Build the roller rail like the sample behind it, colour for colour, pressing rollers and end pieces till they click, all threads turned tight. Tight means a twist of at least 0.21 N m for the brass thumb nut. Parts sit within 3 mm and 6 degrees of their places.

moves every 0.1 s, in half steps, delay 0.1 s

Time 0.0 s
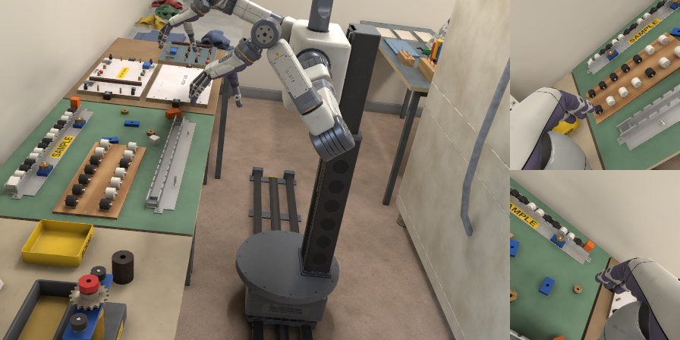C529 R448631694500600500400500501096t515488623i521606624m504606625r487607622l472604602e482602774 L490626568500600500600500499096t515512623i521394624m504394625r487393622l472396602e567639557

hold
Rm500498500
Ri498500500m500481499r500489501l500498501
Ri496500500m500456485r500458494l502476507
Ri495500500m502444462r502436467l506446496
Ri496500500m502457456r503447447l507438468
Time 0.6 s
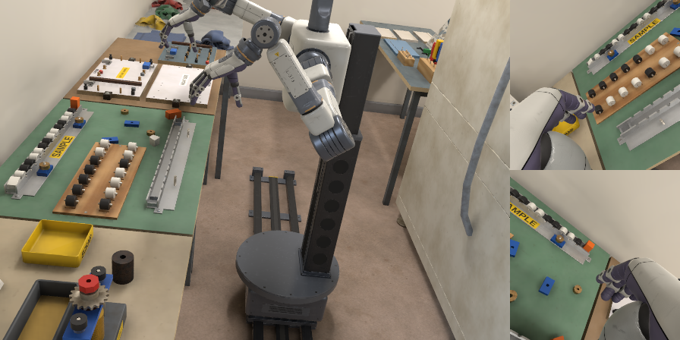C529 R448631694500600500400500501082t515488623i518606624m504563611r488565615l474579609e482602774 L490626568500600500600500499096t515512623i521394624m504394625r487393622l472396602e567639557

Rm502480467r502475452l504460454
hold
Rm500498493l501500485
Rm500500495r500500498l501500497
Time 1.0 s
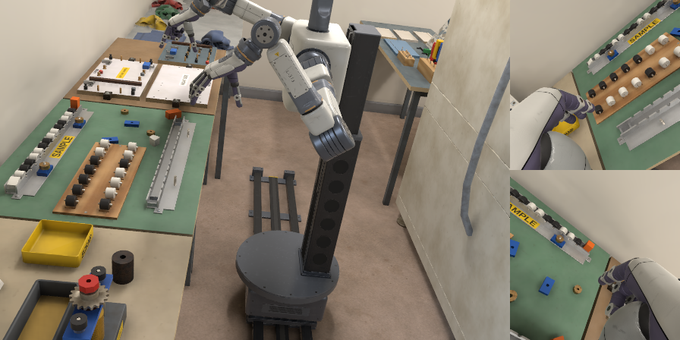C529 R448631694500600500400500501072t515488623i515605624m506543578r490540567l478539564e482602774 L490626568500600500600500499096t515512623i521394624m504394625r487393622l472396602e567639557

Rl501500498e506480503
Rr500500499e517452508
Rl500500498e528430511
Rl500500498e533424506
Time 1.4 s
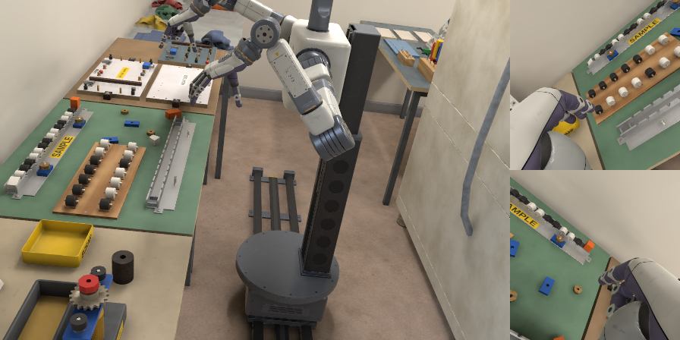C529 R448631694500600500400500501072t515488623i515605624m506543574r490540566l479539562e485594776 L489626568500600500600500499096t515512623i521394624m504394625r487393622l472396602e567639557

Re536424501
Re540426497
Re541428493
Re545430486
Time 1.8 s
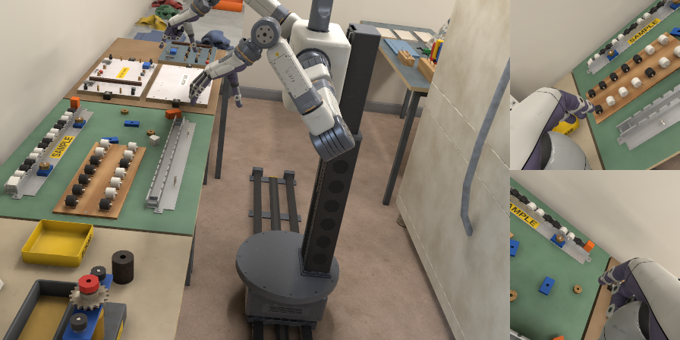C529 R448631694500600500400500501072t515488623i515605624m506543574r490540566l478539560e493579775 L489626568500600500600500499096t515512623i521394624m504394625r487393622l472396602e567639557

R508504487489502495500t500510501i500485501e533450488
R521518459468506486500t500512501i500483501e506494499
R532530437450512474500t500513501i500485501e481530511
R539532428441516465500t500512500e470548516
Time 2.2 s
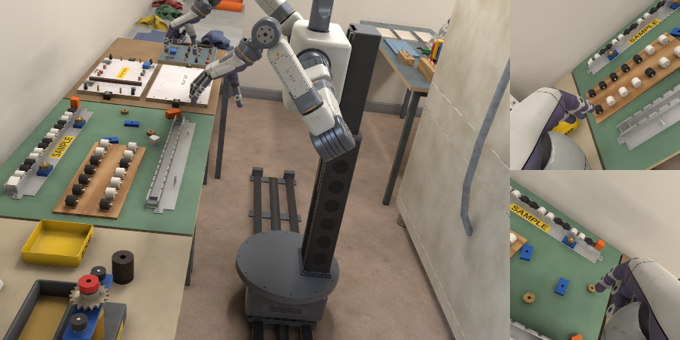C529 R453634686508598481401509504052t515499624i515589625m506543574r490540566l478539560e495576774 L490626568500600500600500499096t515512623i521394624m504394625r487393622l472396602e567639556

R547524427438520458500t500505501i500494501
R553514427437524452500t501520500i501478498m500500498r500501498l501500498
R556504430436528446500t500504500i500497500m501500500r500501500l501500499
R554494435440530439500t501524497i501481497m500500498r500500498l501500498
